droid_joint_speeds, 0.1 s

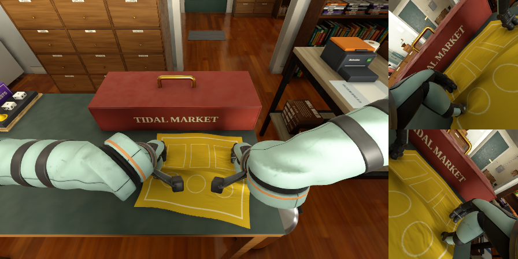R joints 128 58 -110 136 -152 86 -87, 481 -103 13, 2 0 -100, 100 -4 2, 33, tips 13 20 104, 18 66 105, 3 65 105. L joints 85 53 -61 134 85 -121 131, 488 86 12, 1 0 -100, -100 4 -2, 35, tips 13 -18 104, 18 -64 105, 3 -66 105. Torso joints 94. Base. Head 0 28. Camera 265 0 402, 67 0 -75, 0 -100 0

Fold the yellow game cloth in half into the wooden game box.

[0.02, 0.01, 0.00, 0.03, 0.00, 0.02, 0.00, 0.95, 0.012, 0.075, -0.039, -0.002, -0.055, -0.020, -0.001, -0.039, -0.010, 0.01, 0.00, 0.00, 0.01, 0.01, -0.01, 0.02, 1.00, 0.010, -0.063, -0.041, 0.005, 0.049, -0.011, 0.000, 0.031, -0.010, 0.000, 0.000, 0.000, 0.00, 0.00, 0.00]
